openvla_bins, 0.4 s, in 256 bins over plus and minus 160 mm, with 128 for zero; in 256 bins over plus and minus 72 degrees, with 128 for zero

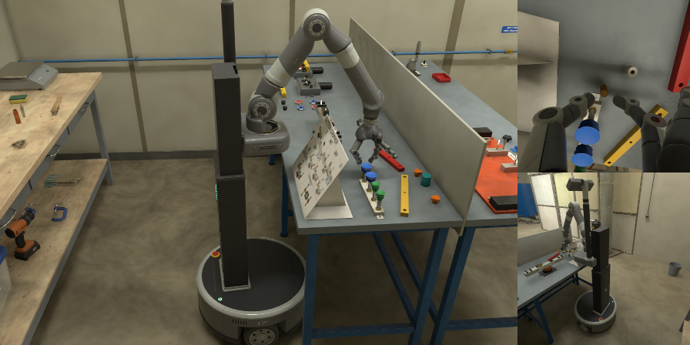R 474 -59 2008, 1 86 52, 97 -13 19, 31, tips 0 -28 176, 30 124 157, 0 26 178, -30 125 156. Base. Camera 1078, -1 -86 -51

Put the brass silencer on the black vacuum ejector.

130 142 128 128 125 127 53 128 128 128 128 128 128 128 128 128 128 128 128 128 128 128
